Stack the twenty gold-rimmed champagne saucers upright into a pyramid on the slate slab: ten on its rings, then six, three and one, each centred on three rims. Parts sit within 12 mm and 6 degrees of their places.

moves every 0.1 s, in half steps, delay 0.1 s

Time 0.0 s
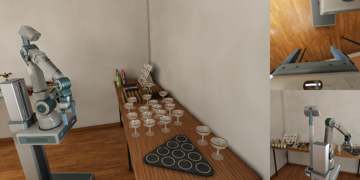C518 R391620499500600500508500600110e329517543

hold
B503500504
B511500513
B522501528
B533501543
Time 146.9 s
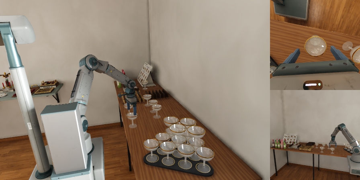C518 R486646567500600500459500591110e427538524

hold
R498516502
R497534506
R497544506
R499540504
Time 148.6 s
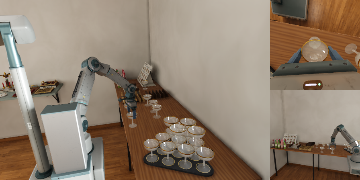C518 R486654568500600500459500591090e428542528

R513444470
R525442443500502500500
R533450422500504500500
R539458407500506500500
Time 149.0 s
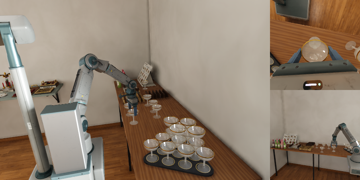C518 R490643557500600500460500592090e428535519

R540460405500506500500
R540462403498506500500
R540464405498506500500
R542466405500506500500
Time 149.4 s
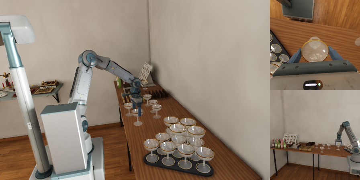C518 R498635537500600500464500593090e430529508

R542464405500506500500
R540464403500506500500
R540464405498506500500
R540464403498506500500
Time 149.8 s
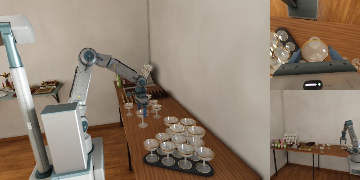C518 R507628517500600500468500595090e433525499

R542464405500506500500
R540464403500506500500
R540464403500506500500
R542464405500506500500e519502485
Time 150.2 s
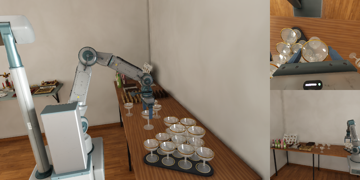C518 R515620497499600501472499596090e436524492

R542466405500506500500
R540470405498506500500
R539474407
R533488420500504500500
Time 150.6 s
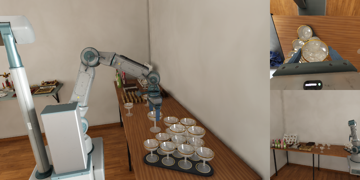C518 R522614479499600500476500597090e440525490

R526504439
R516512464
R509510481498500498500
R503506494
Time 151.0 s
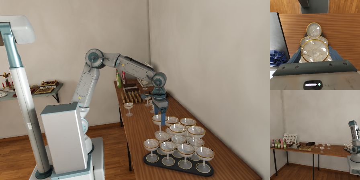C518 R527615468499600500477500597090e447527489

R500502498
hold
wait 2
R498510500
R496522499502500502500
